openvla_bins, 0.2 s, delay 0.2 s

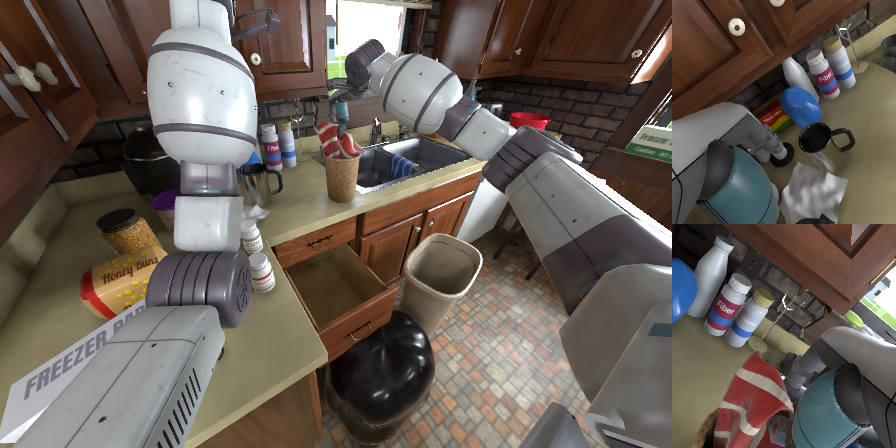R 14 -336 819, 1 67 74, -38 -68 63, 0, tips 26 47 149, 29 77 152, 6 57 152. L -235 -238 553, 0 79 62, 52 53 -67, 119, tips 21 13 152, 30 -130 154, 6 -130 154. Camera 1429, 0 -78 -62

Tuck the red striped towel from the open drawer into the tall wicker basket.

129 143 137 123 128 127 0 128 128 128 128 128 128 128 128 128 128 128 128 128 128 128 255 128 128 128 128 128 128 128 128 128
